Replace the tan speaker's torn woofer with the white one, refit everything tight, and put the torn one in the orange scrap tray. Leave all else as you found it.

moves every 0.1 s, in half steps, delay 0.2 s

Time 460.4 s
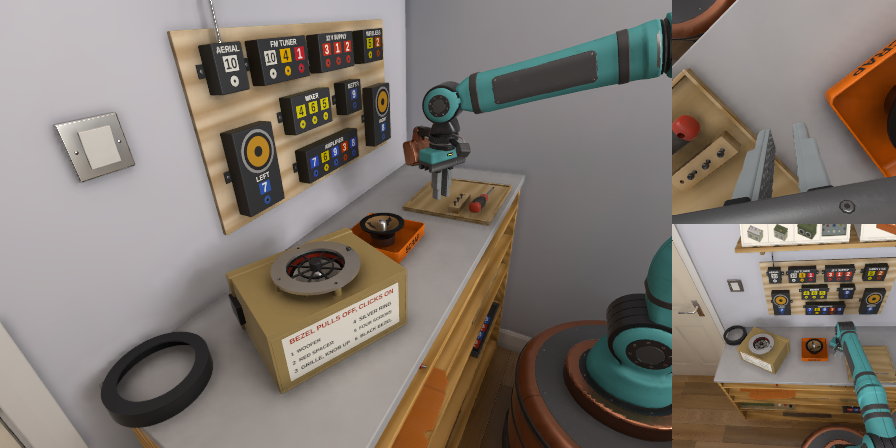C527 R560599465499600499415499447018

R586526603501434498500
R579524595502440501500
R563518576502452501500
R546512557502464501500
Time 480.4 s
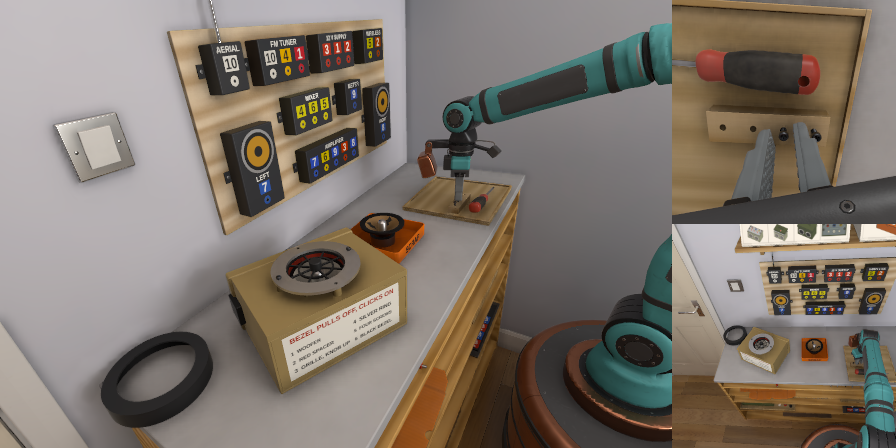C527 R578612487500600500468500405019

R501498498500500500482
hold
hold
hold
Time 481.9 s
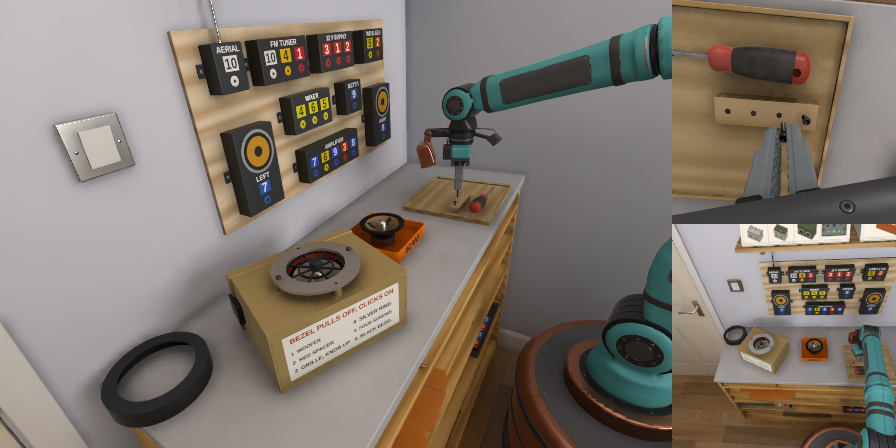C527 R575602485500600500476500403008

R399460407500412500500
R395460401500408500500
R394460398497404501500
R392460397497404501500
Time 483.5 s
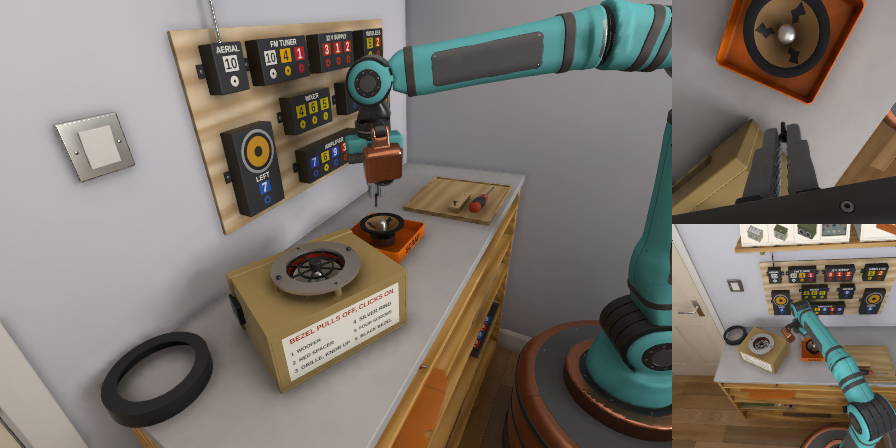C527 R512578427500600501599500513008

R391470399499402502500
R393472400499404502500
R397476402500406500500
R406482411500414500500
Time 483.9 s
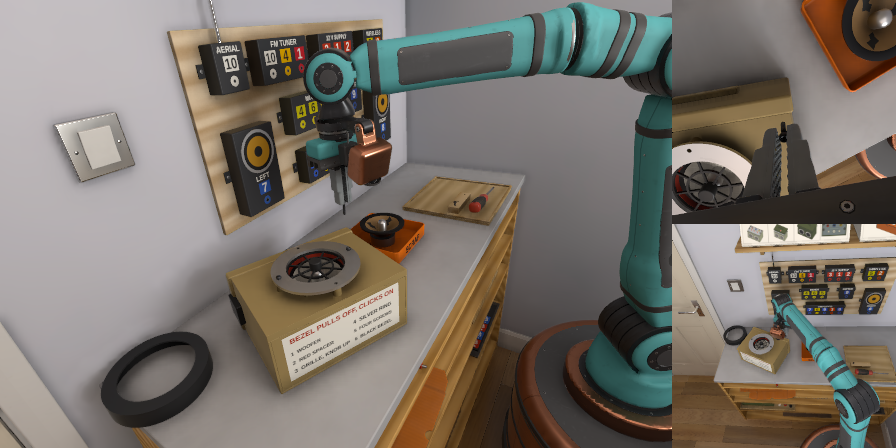C527 R494573411500600500579500562008

R420490424500426500500
R444504446499448502500
R464516465497466501500
R483516483
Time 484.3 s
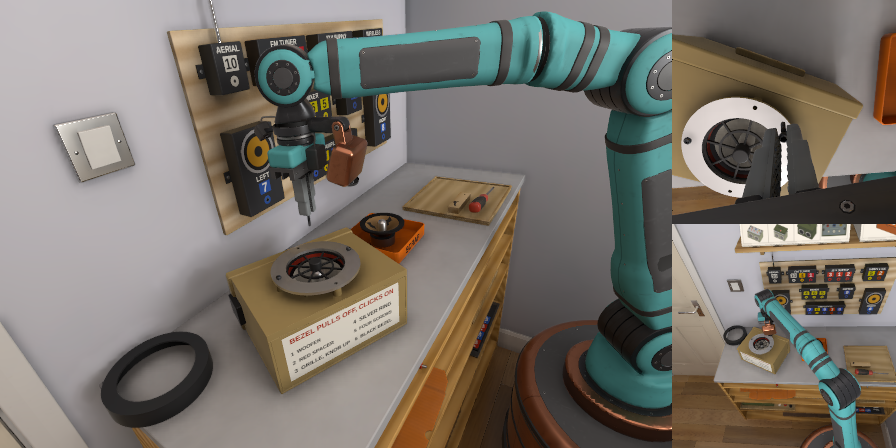C527 R478570396500600501541499591008

hold
hold
hold
R502498501
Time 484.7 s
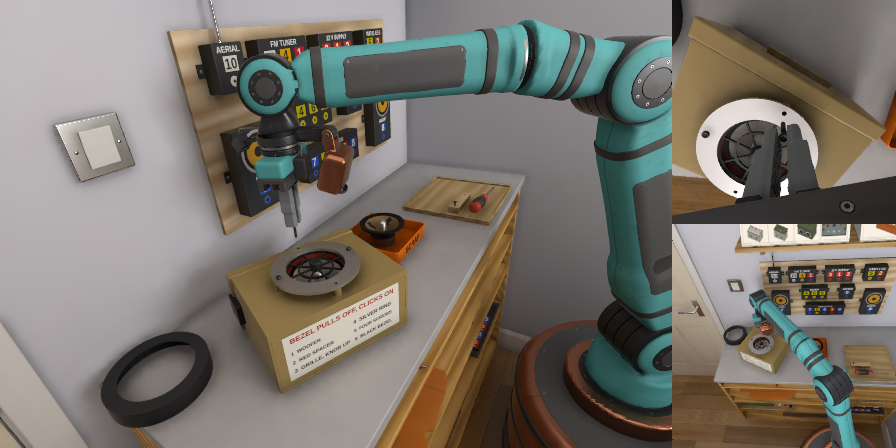C527 R474573392500600500527500596008

hold
hold
hold
R504496501
R505496504
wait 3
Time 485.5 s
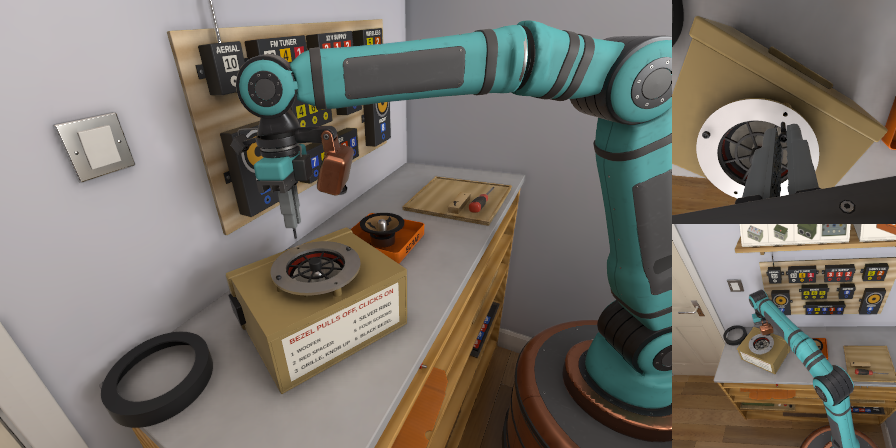C527 R474573392500600500527500596008

hold
R502508501
R504518501502498501500
R504526501
R504524501
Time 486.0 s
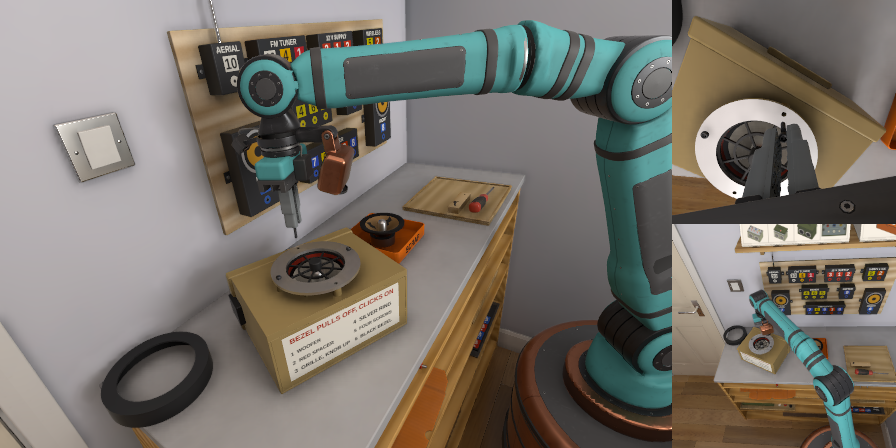C527 R474573392500600500527500596008

R504522501500500500500
R502518501
R502512501
hold
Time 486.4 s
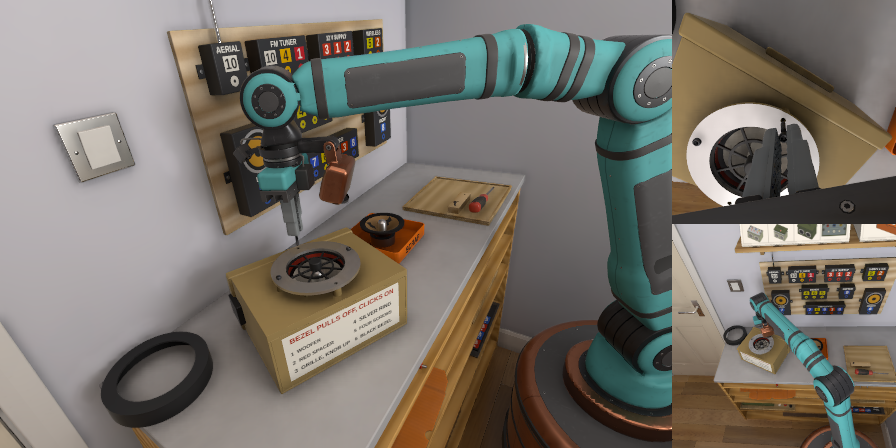C527 R474578392500600500526500597008

hold
hold
hold
R504502501
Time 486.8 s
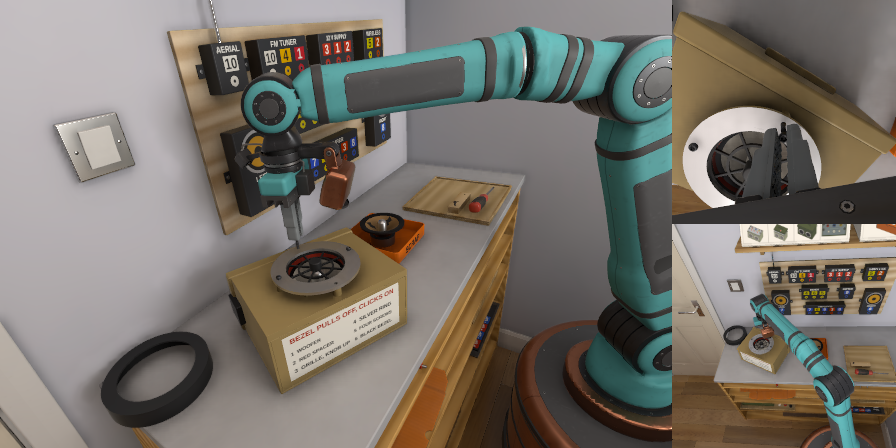C527 R474580392500600500526500597008

R504506501
hold
hold
hold
hold
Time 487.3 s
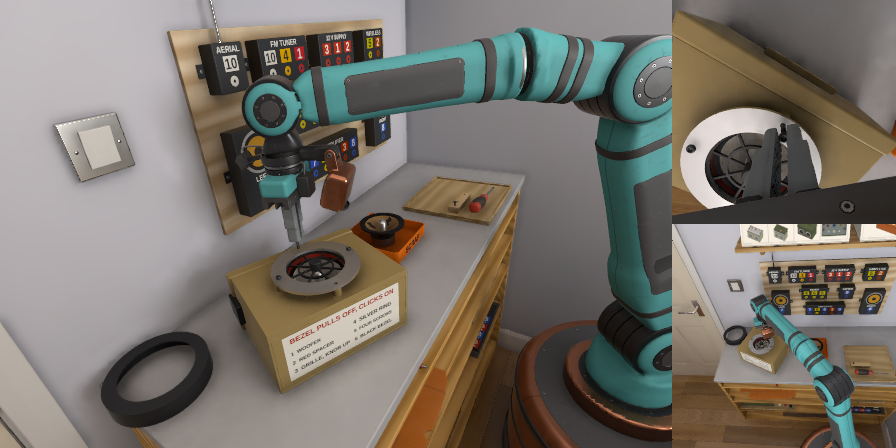C527 R474581392500600500526500597008

R502504501
R502510501
R503514499
R503516499
R503516499
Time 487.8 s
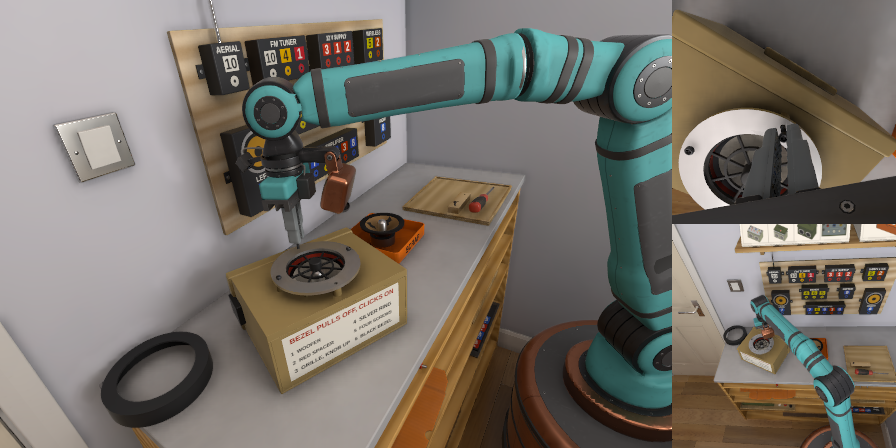C527 R474582392500600500526500597008

R503514499
hold
R502504501
hold
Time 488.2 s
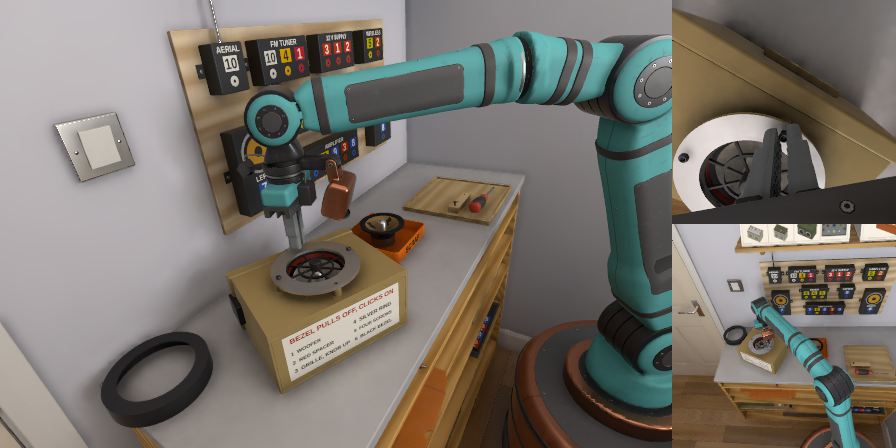C527 R474585392500600500526500597008

hold
R502500501499546502500
R502500501499592502500
R502500501500630500500
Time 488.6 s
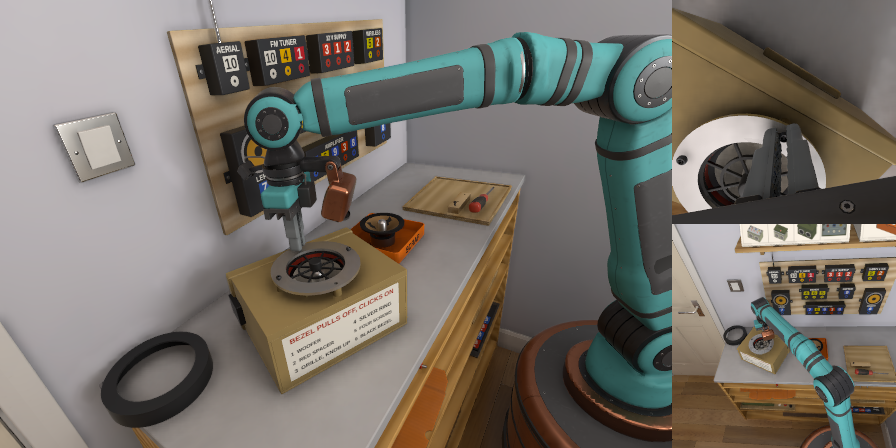C527 R474585392500600501527499596008

R502500501500644500500
R502500501499650502500
R502500501499650502500
R502500501499652502500
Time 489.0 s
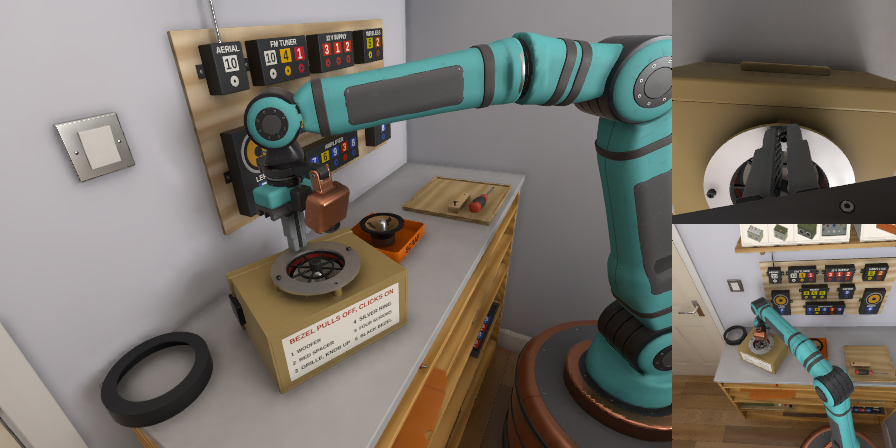C527 R474585392500600501574499567008

R502500501499652502500
R502500501499652502500
R502500501499652502500
R502500501500652500500
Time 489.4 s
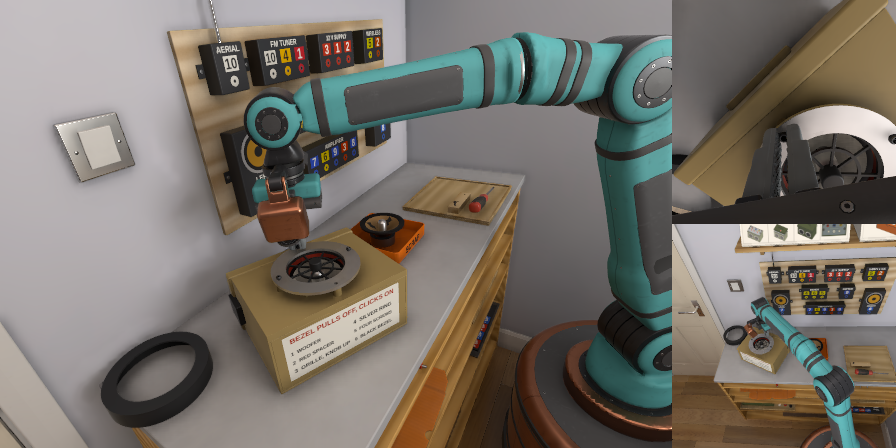C527 R474585392501600500600500491008

R502500501500652500500
R502500501500652500500
R502500501502652501500
R502500501502652501500
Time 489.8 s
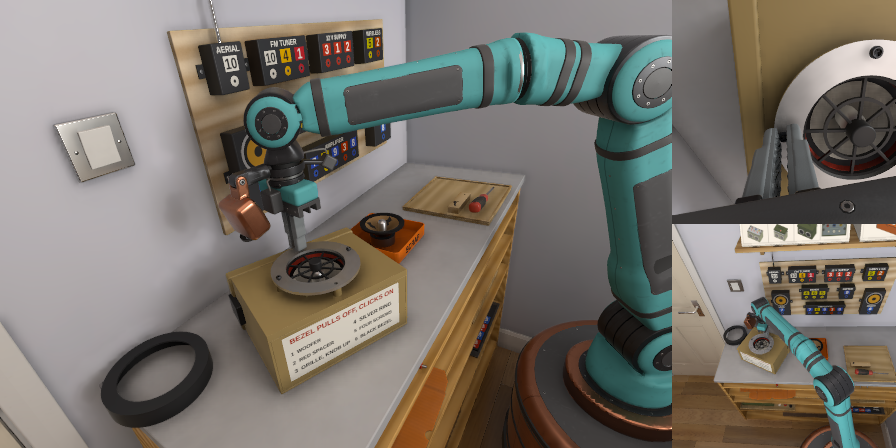C527 R474585392501600500561499420007

R502500501502652501500
R502500501502652501500
R502500501502652501500
R502500501500652500500
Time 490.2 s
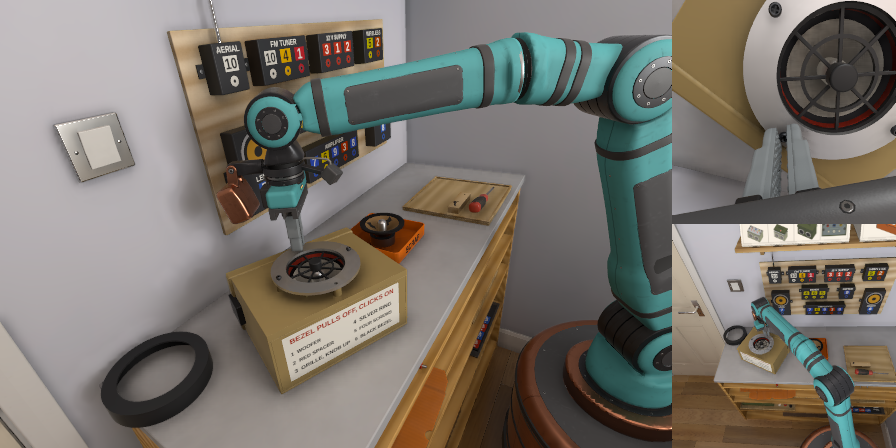C527 R474585392500600499472500404008

R502500501500652500500
R502500501500652500500
R502500501501652498500
R502500501501652498500
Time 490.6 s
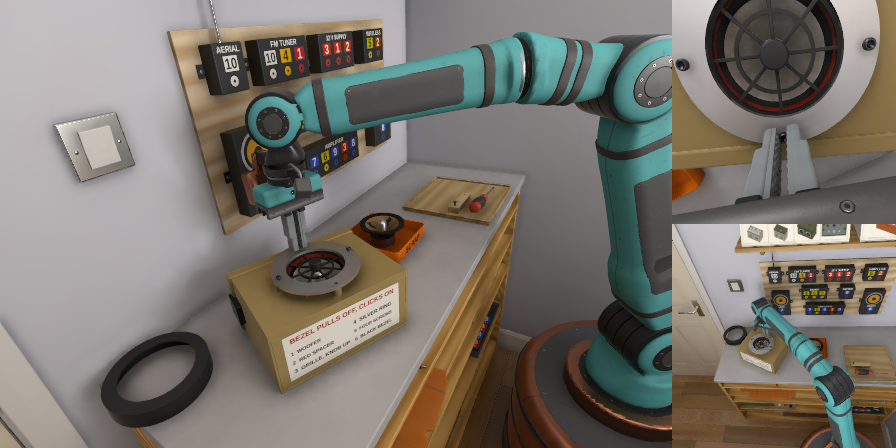C527 R474585392500600499416500447008

R502500501501652498500
R502500501501652498500
R502500501500652500500
R502500501500650500500
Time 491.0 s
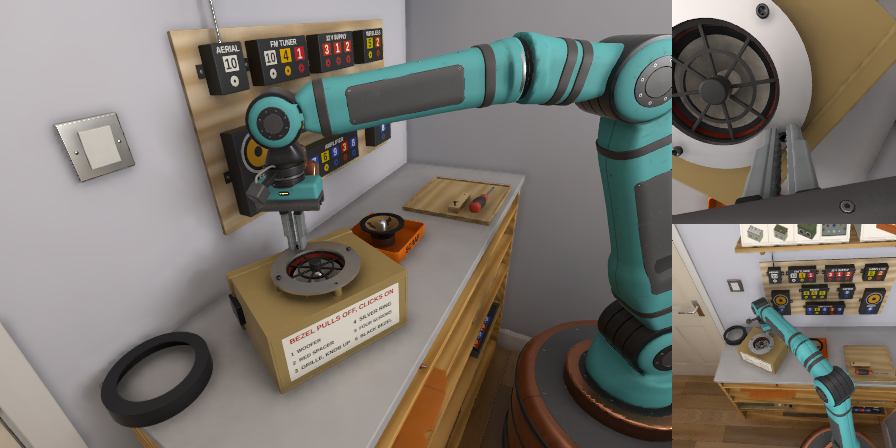C527 R474585392500600500403500526008

R502500501500618500500
R502500501500574500500
hold
hold
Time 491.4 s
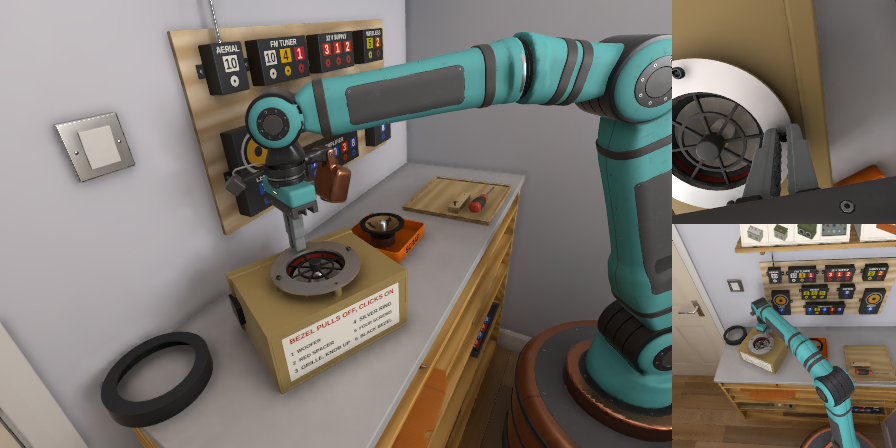C527 R474585392500600500456500590008

hold
hold
R502500501500500500511
hold
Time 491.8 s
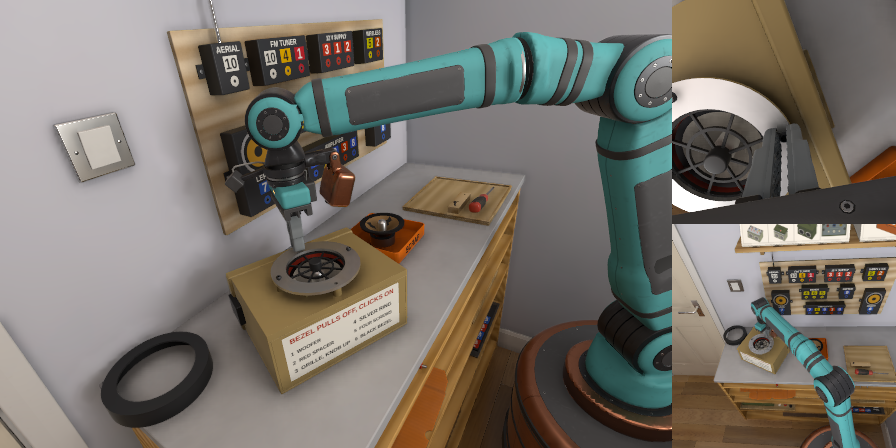C527 R474585392500600500464500593008

hold
hold
hold
hold
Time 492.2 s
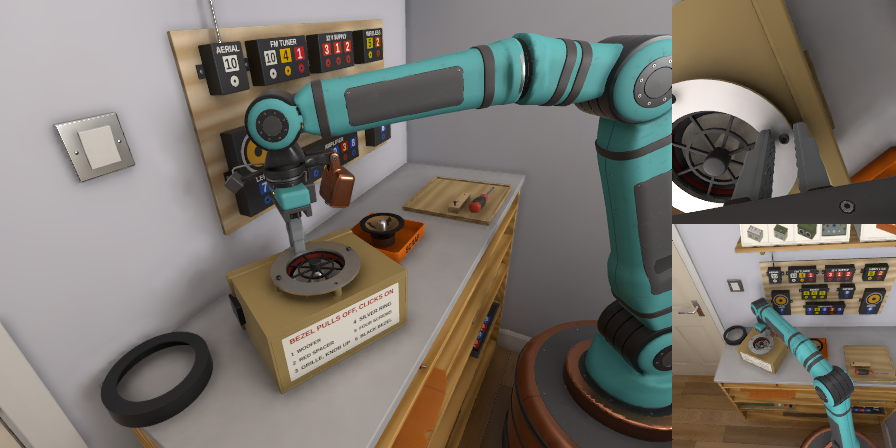C527 R474586392500600500464500593019

R504480501
R506466502
R515458510500492500500
R531462525500482500500
R555474547500466500500
R577484567500450500500
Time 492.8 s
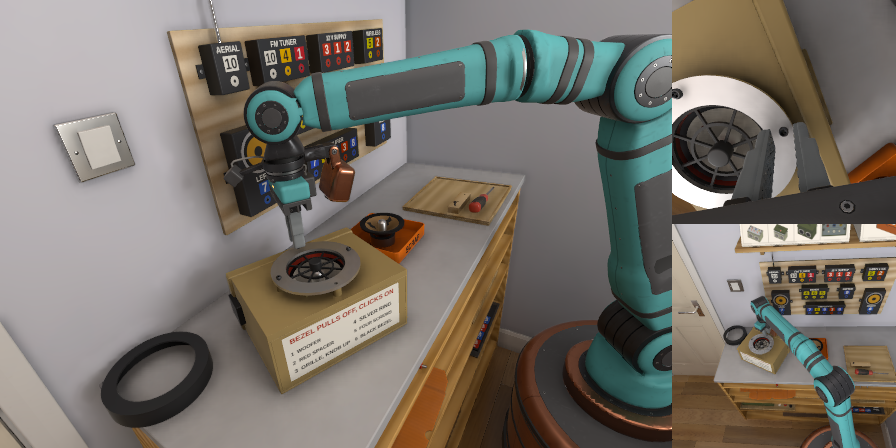C527 R475581392500600500462500593019

R596496583500436500500
R607502594500428500500
R614508598500424500500
R618514600500422500500
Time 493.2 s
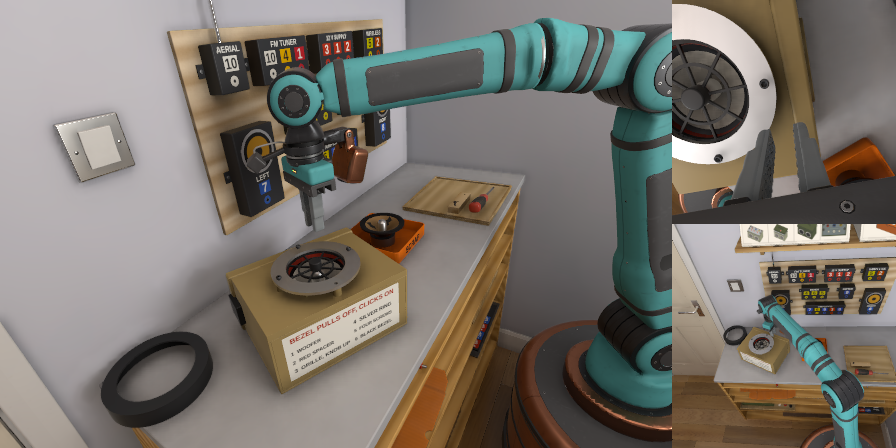C527 R484579401500600500443500582019

R618518600500422500500
R618522600500422500500
R616528599500422500500
R614532598502422501500
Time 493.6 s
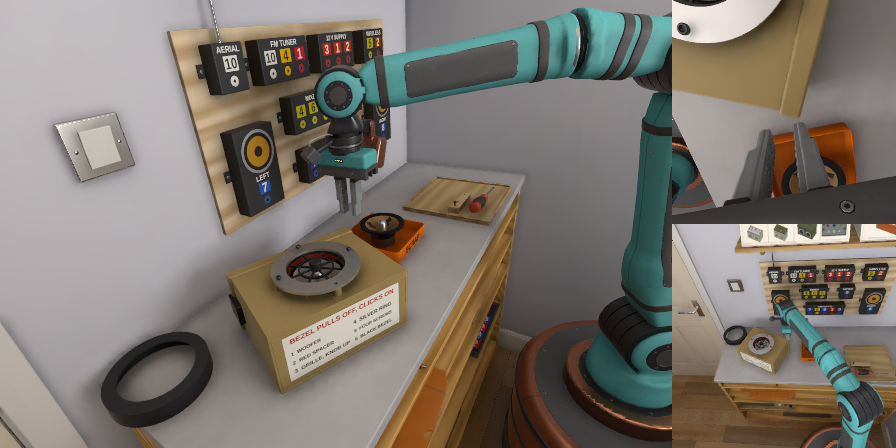C527 R502581417500600499414500551019

R614536598503424499500
R614538598503424499500
R614538598503424499500
R614538598502424501500
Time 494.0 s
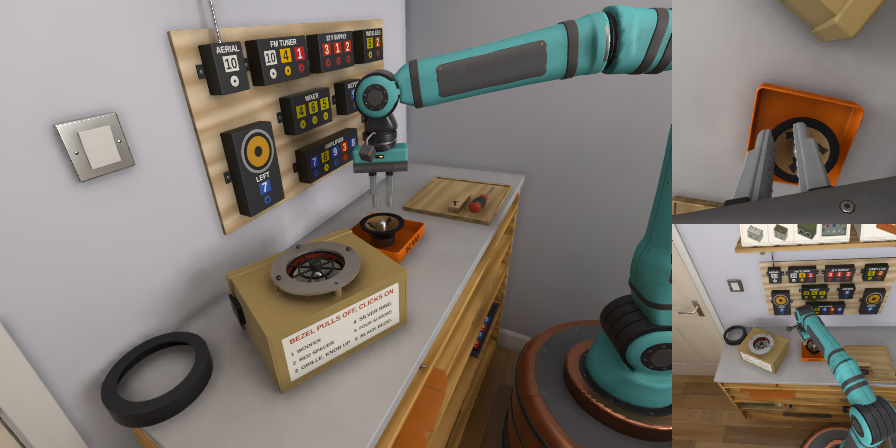C527 R520587432500600499401500511019

R613538596502424501500
R613538596500424500500
R613538596500422500500
R612538598502422501500
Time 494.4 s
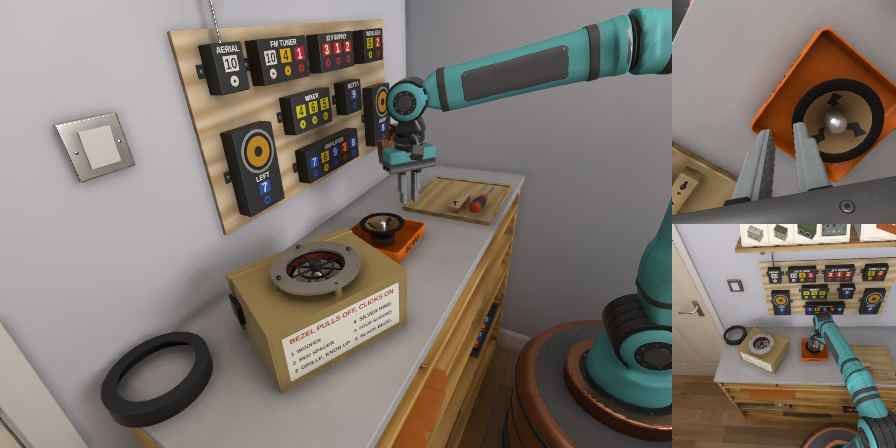C527 R537593448500600499405500469019

R614538598502422501500
R613538596503424499500
R608536592503428499500
R598532584503434499500
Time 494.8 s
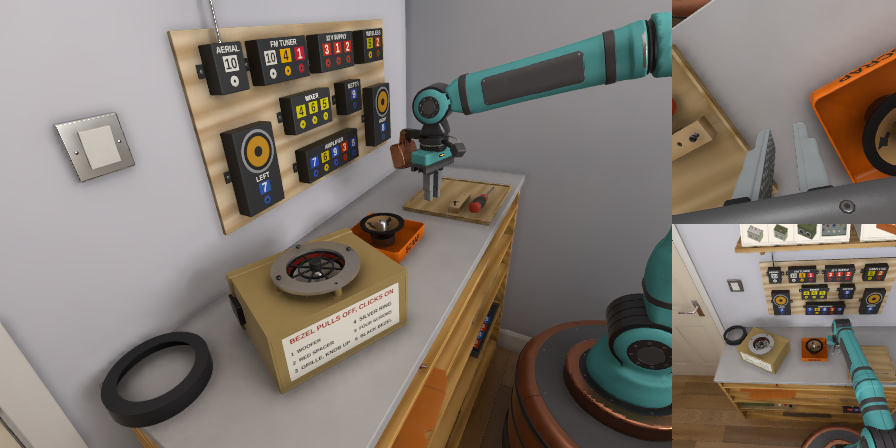C527 R555600464500600499426499433019

R581526568503446499500
R559518551500460500500
R536510529500476500500
R518504515
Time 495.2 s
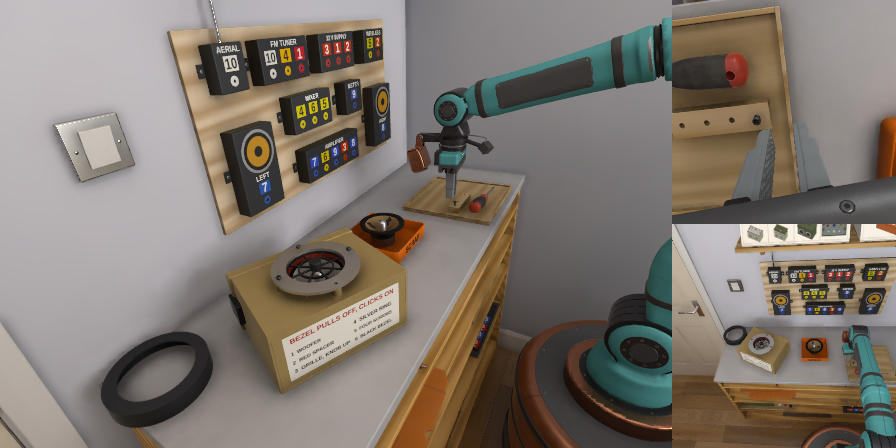C527 R571605478500600500455500410019

hold
R504498501503498499500
hold
hold
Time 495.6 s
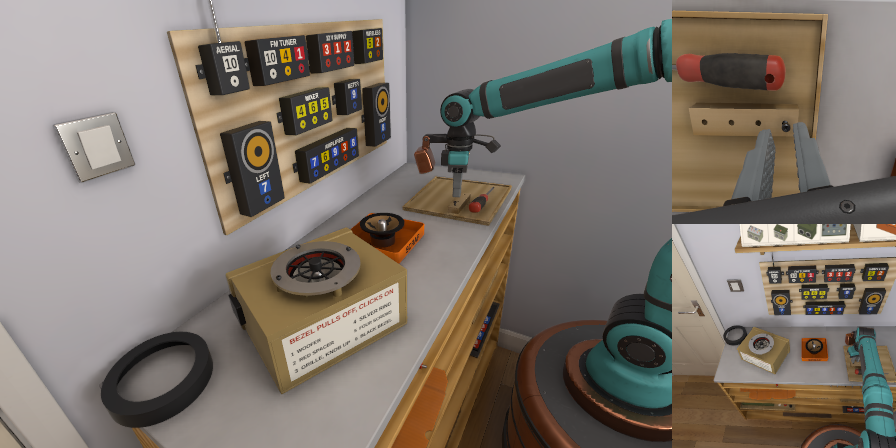C527 R575607482500600499465499406019

R499510497500500500500
R494522498
R494532498
R496532499
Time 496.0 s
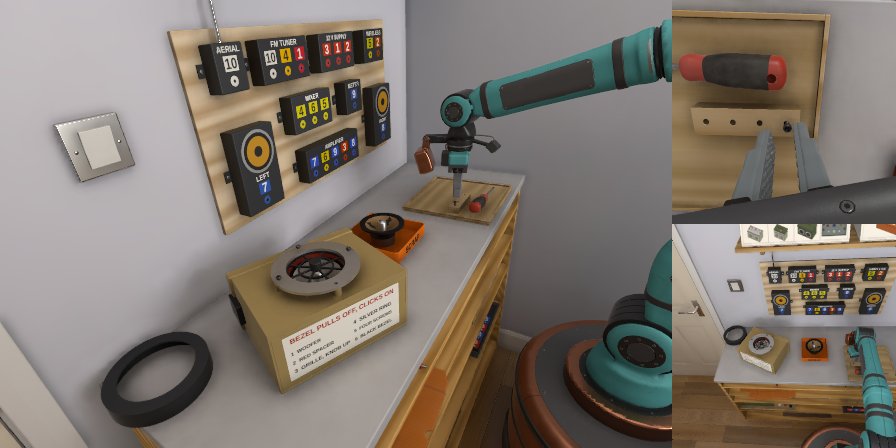C527 R575607482500600500466500406019

R501522498
R501512498
hold
R501500498
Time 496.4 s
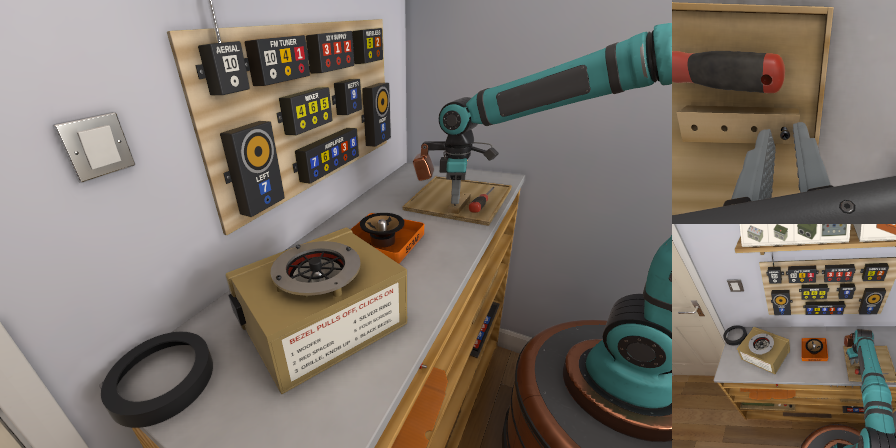C527 R574612482500600500465500406019

R501498498500500500482
hold
hold
hold
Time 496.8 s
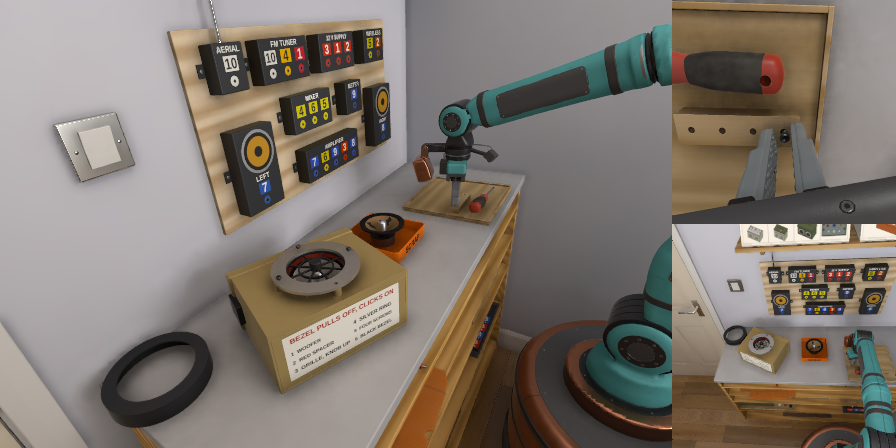C527 R574613481500600500465500406008

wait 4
R501498498
R500500496
hold
hold
R501498498
hold
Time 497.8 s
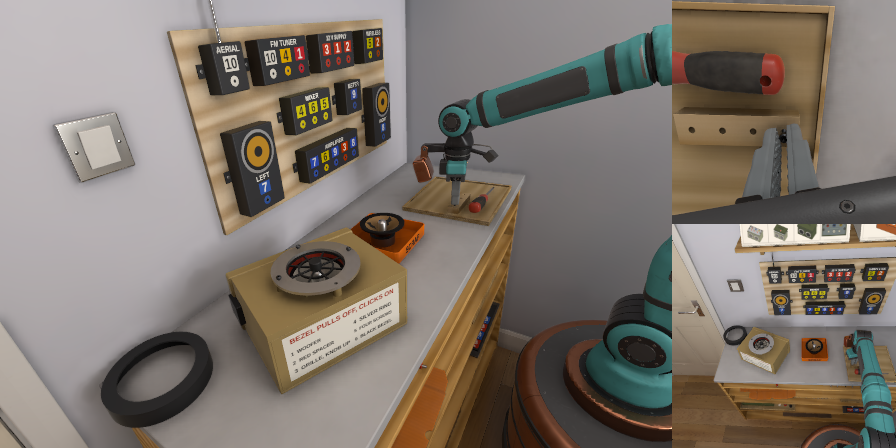C527 R574613481500600500465500406008

hold
R501484498
R501470498
R503454499
R501448496500498500500
R494446487500490500500
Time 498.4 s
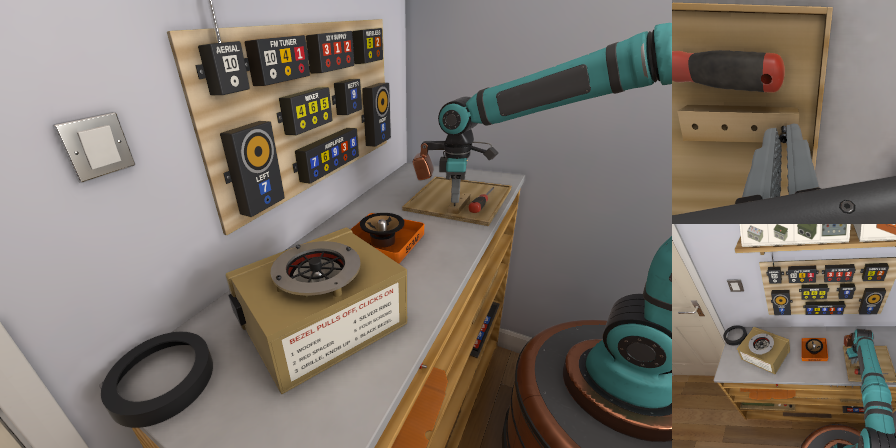C527 R574610481500600500465500406008

R484450474500480500500
R468454451500460500500
R451458429500442500500
R437460409500426500500
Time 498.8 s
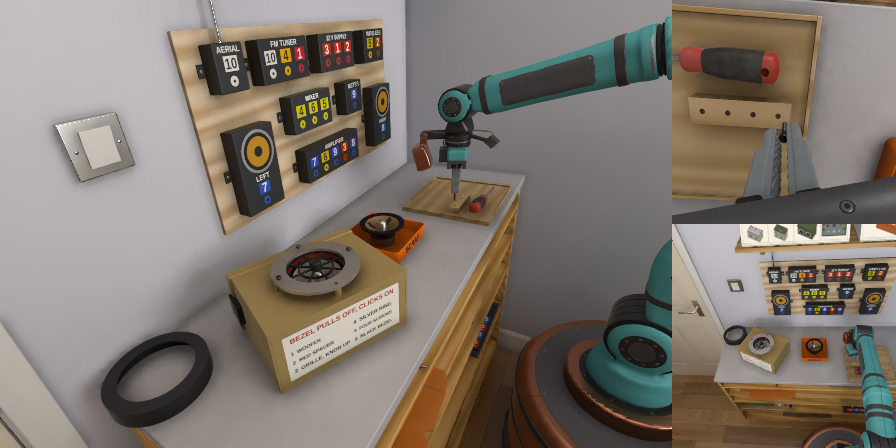C527 R572603479500600500472500404008

R428462394499416502500
R424464386497410501500
R421462383497406501500
R419462382497404501500
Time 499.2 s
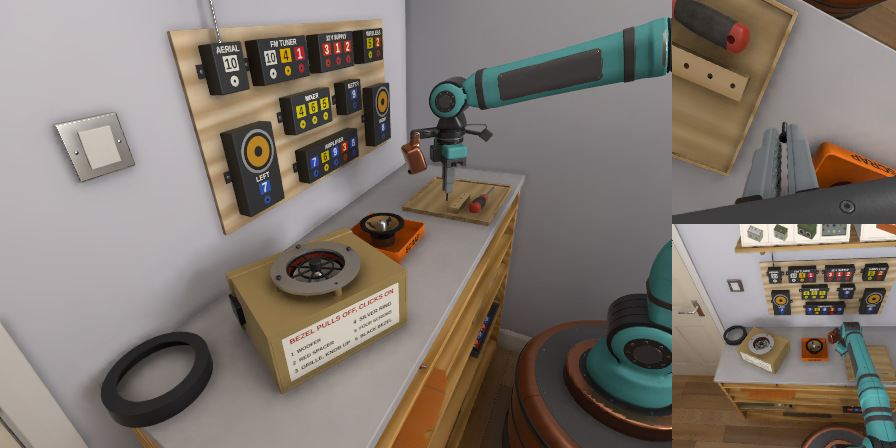C527 R562596465501600501511501401008

R419462382498404499500
R419462382498404499500
R419464382498404499500
R419462382497404501500
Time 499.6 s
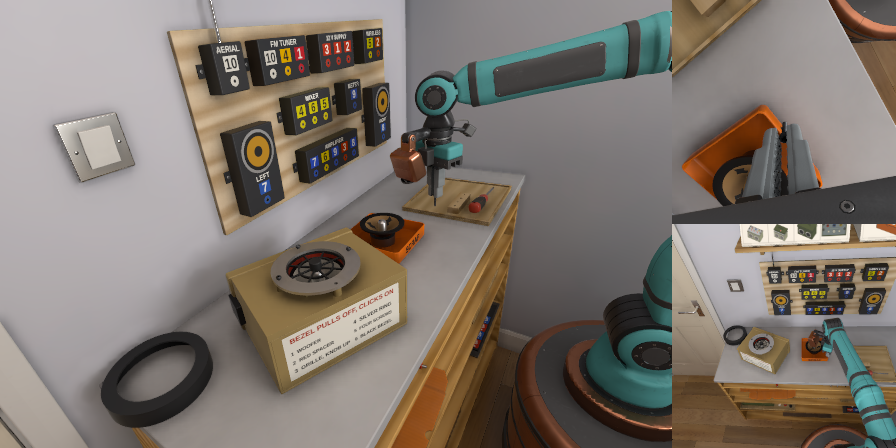C527 R550591447501600501559500420008

R419462382497404501500
R419462382497404501500
R419462382499404502500
R419462382499404502500
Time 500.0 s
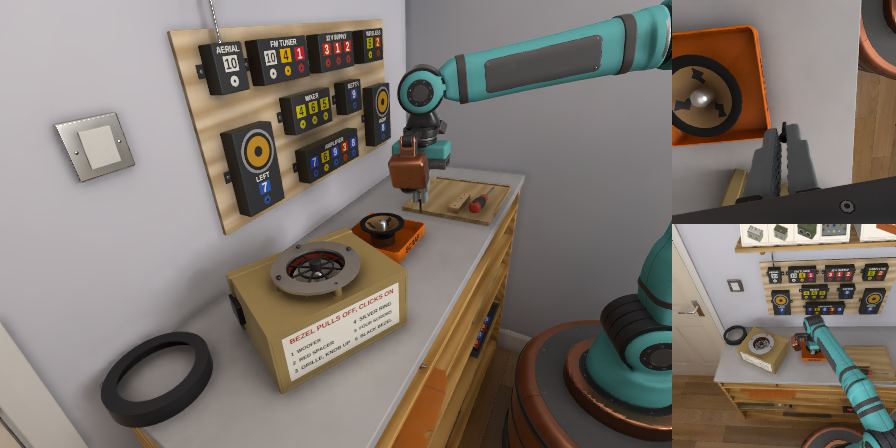C527 R537585428501600501592500460008

R419462382498404499500
R419464382498404499500
R419466382498404499500
R419468382499404502500
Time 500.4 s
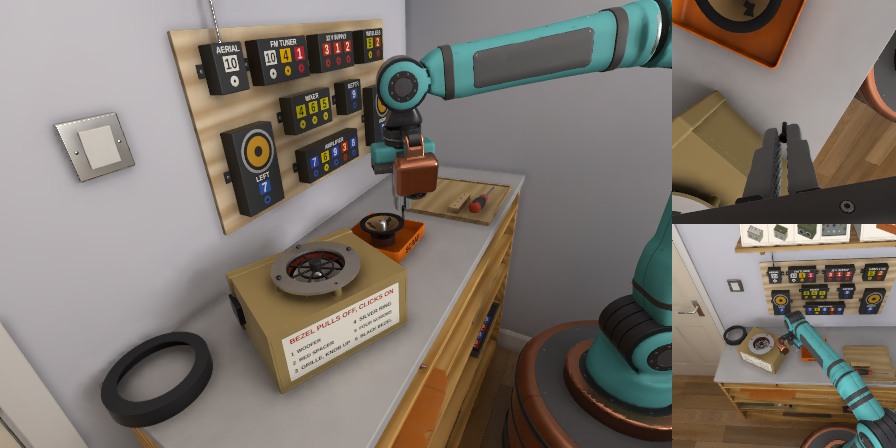C527 R524579410500600501599500512008

R419468382499404502500
R420472381500402500500
R420474381498402499500
R421476383498404499500
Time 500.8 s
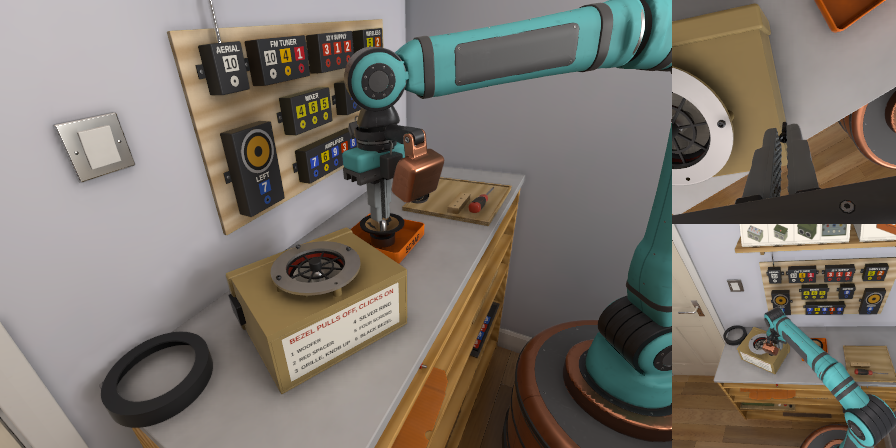C527 R509574389500600501575500566008

R424478388498408499500
R432484400499418502500
R443494415499430502500
R461508440499450502500
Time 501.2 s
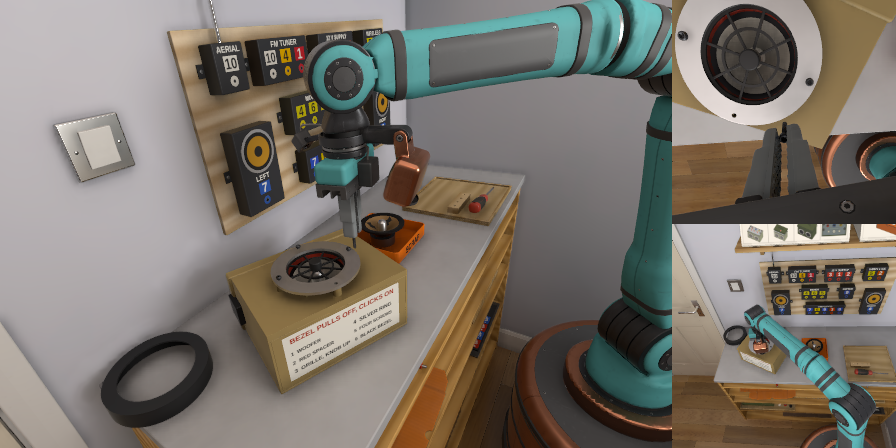C527 R498571373501600500538499592008

R476518463500468500500
R488516480500482500500
hold
hold
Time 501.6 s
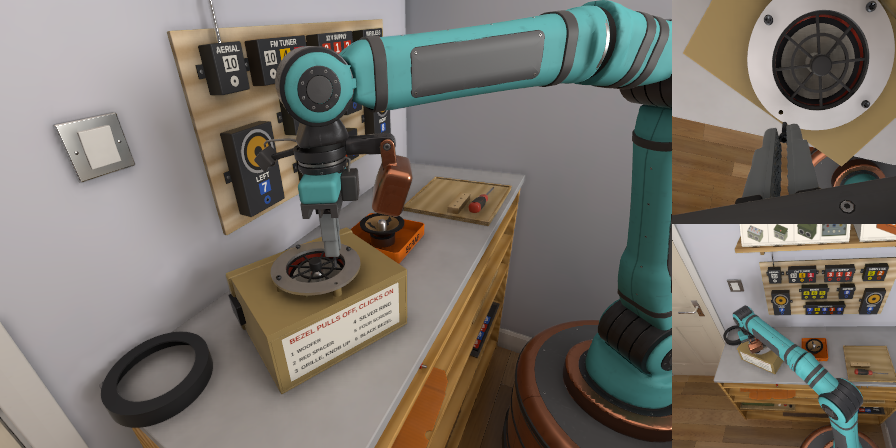C527 R491573363500600501511499599008

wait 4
R503498503
hold
R505496504
hold
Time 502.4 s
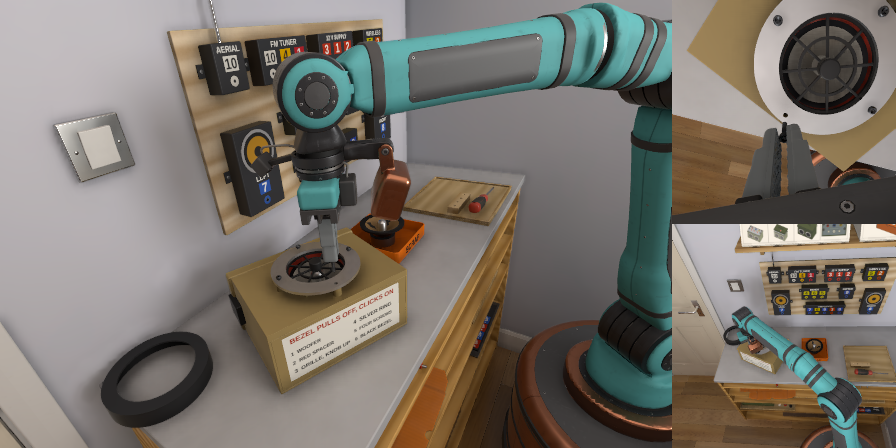C527 R491573362500600501509499600008

R504496501
hold
hold
R502508501
R502518501
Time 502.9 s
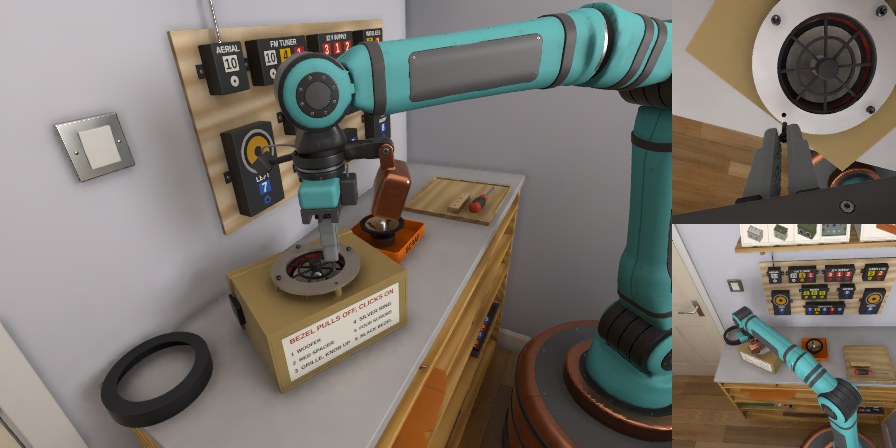C527 R491573363500600501509499600008

R503526499
R503526499
R503522499
R502518501
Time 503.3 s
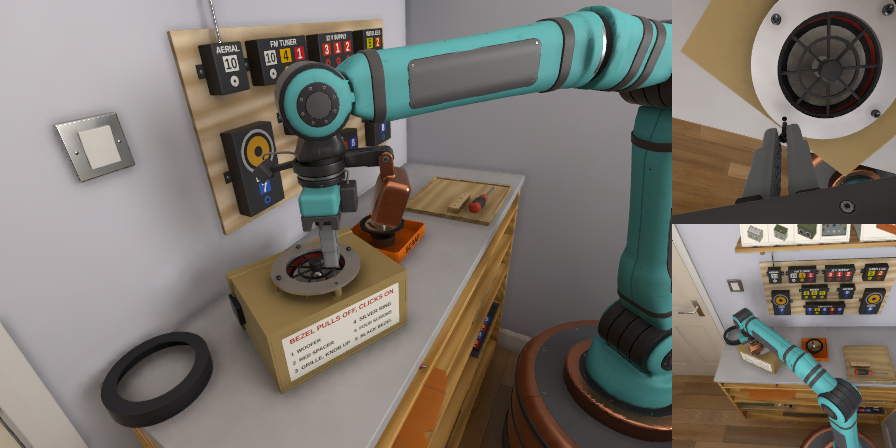C527 R491576363500600501509499600008

R502512501
hold
R504500501
hold
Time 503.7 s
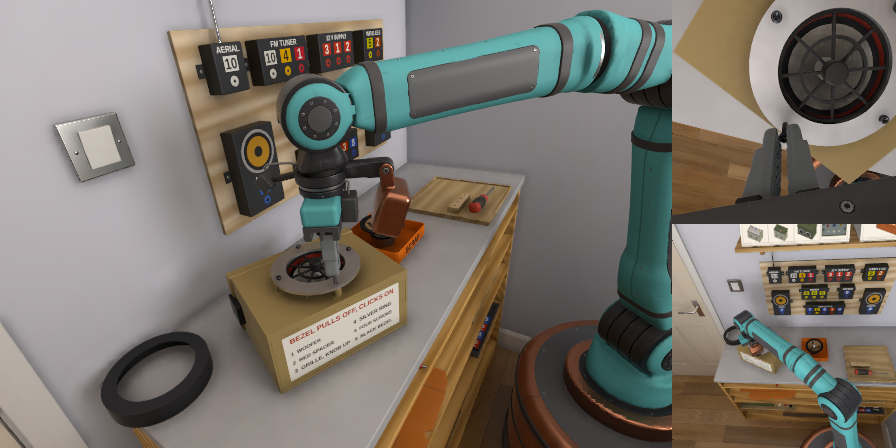C527 R491579362500600501509499600008

hold
R502502501
R502506501
hold
hold
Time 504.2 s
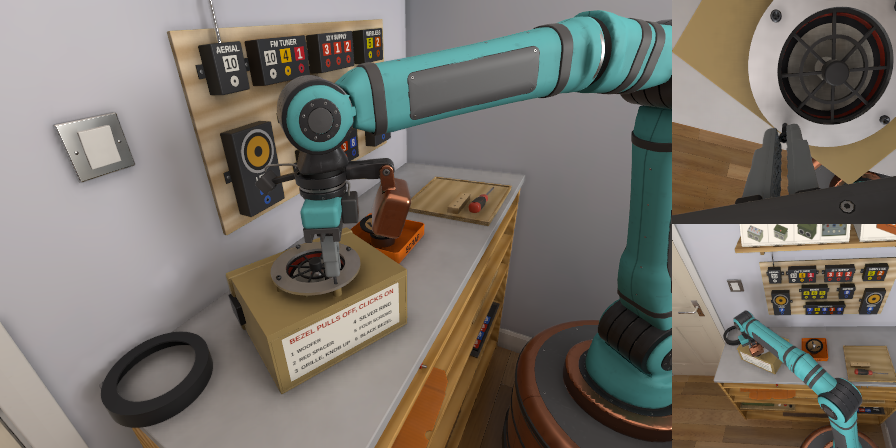C527 R491580362500600501509499600008

hold
hold
R504504501
R503510503
R503516503
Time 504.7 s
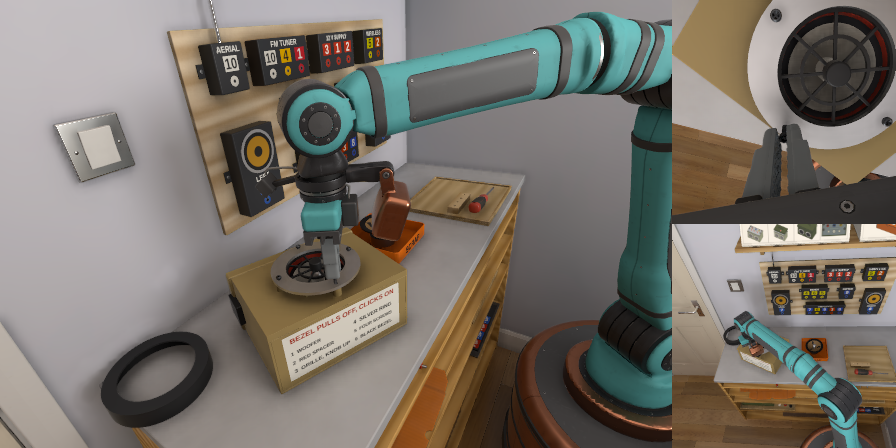C527 R491581362500600501509499600008

R501516503
R502516501
R502514501
hold
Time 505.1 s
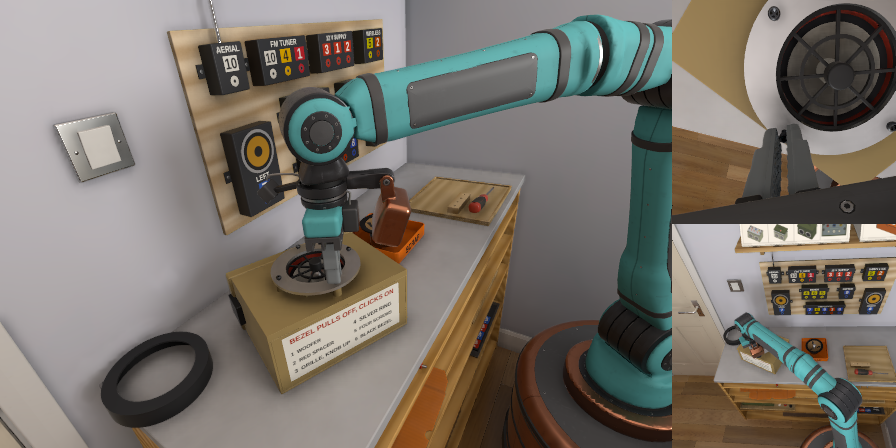C527 R491584363500600500509500600008

R504504501
hold
hold
R504502501500546500500
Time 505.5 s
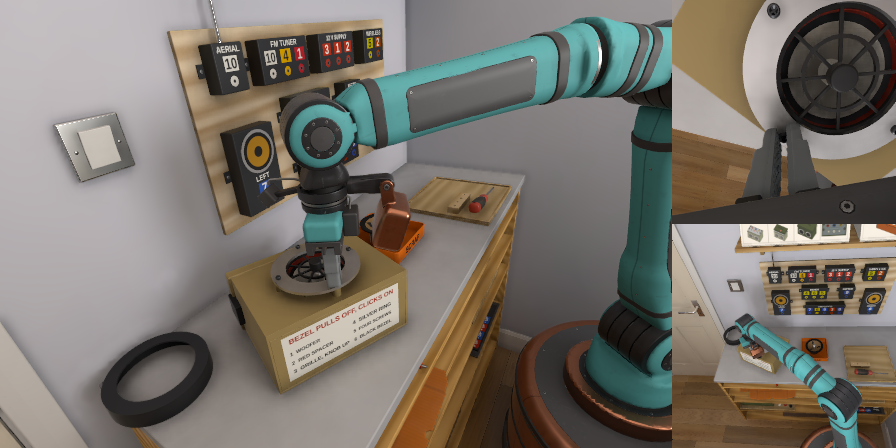C527 R491585363500600500509500600008

R504502501500592500500
R504502501500630500500
R504502501500644500500
R504502501500650500500
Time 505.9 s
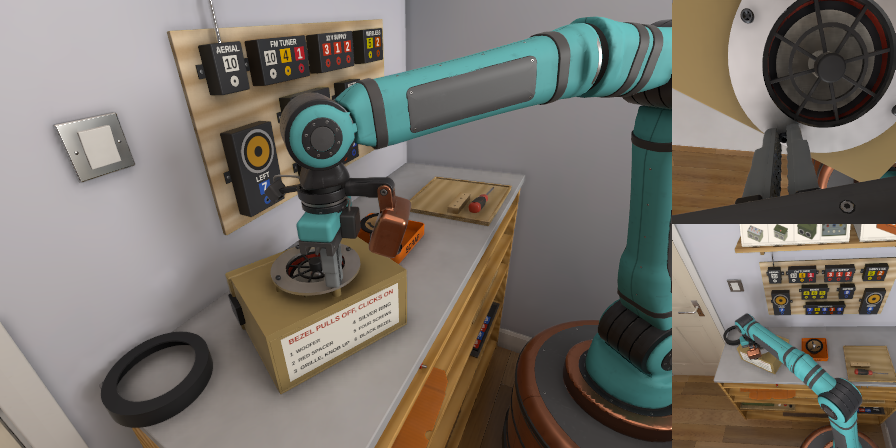C527 R491585363500600500545500589008

R504502501500652500500
R504502501499652502500
R504502501499652502500
R504502501500652500500
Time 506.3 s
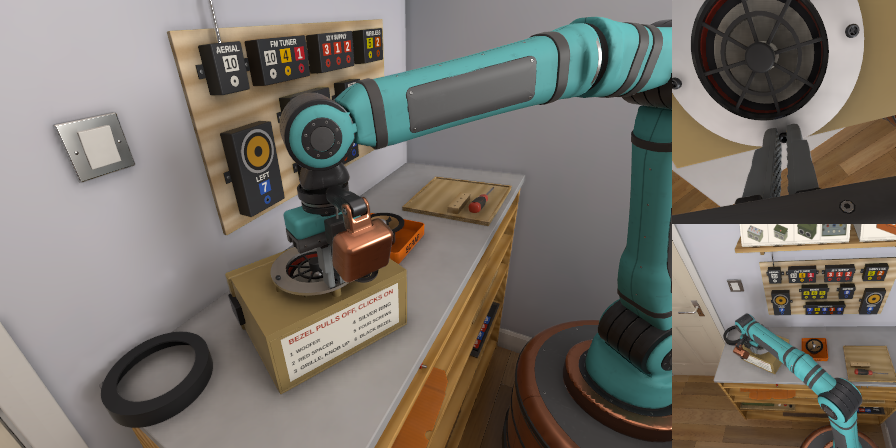C527 R491585363500600500596500528008

R504502501500652500500
R504502501500652500500
R504502501500652500500
R504502501500652500500
